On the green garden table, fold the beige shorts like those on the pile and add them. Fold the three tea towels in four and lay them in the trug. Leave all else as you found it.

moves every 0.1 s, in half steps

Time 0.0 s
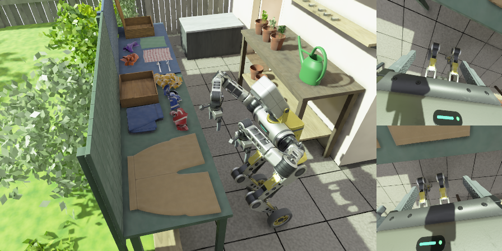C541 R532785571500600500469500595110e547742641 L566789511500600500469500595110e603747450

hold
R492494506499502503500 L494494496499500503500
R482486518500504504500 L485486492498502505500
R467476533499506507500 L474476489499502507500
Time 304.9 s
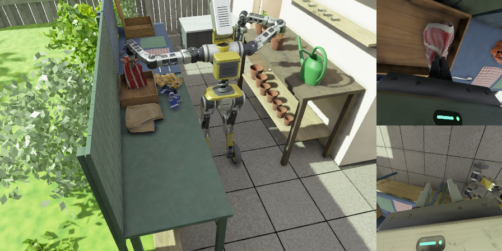C541 R604747806496597525549524416040e670705760 L378776748490598517482481597004e429732685

L506520468506502499500e513522460
L507520470506500499500e514520461
L507524470506500499500
L505524470508500498500
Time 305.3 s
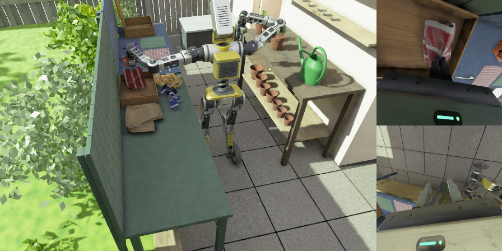C541 R604747806496597526549524416040e670704760 L379781741491597522482477596004e432737677

L505526470508500498500
L506526472507500501500
L506526472507500501500
L504528473506500499500
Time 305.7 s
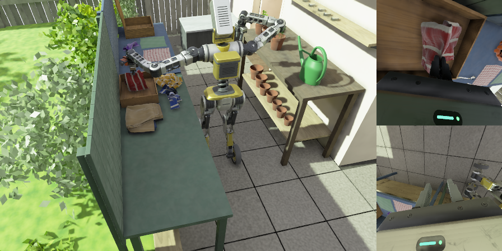C541 R604747806496597525549524416040e670704760 L380787735491596527482471594004e435740670

L505528475508500498500
L505528475509500500500
L505528475507500501500
L505528475506502499500
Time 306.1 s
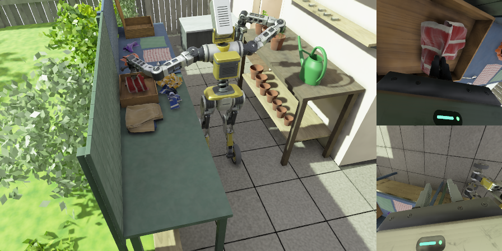C541 R604747806496597526549524416040e670704760 L381793730491594533482466592004e439744664

L505528475506500499500
L503530476506500499500
L504530478506500499500e519520481
L506530477506500499500e519522484
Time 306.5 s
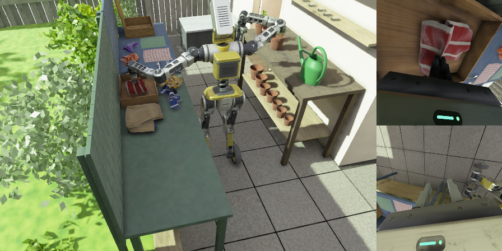C541 R604747806496597525549524416040e670704760 L382800725492592537482462591004e443747660

L505530475506500499500e519520484
L503530476506500499500e518520486
L504532478504500500500e516518487
L503530480504500500500
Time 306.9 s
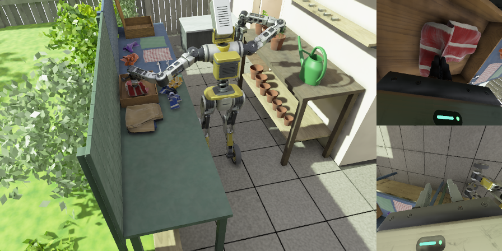C541 R604747806496597525549524416040e670704760 L383806720492591541482458589004e447751657

L504526482504502500500
L503518487
L501508493503500501500
hold
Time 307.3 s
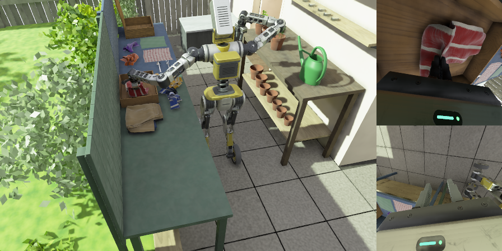C541 R604747806496597526549524416040e670704760 L384810717492590543483456588004e449753655

L500500500
hold
hold
L502500495
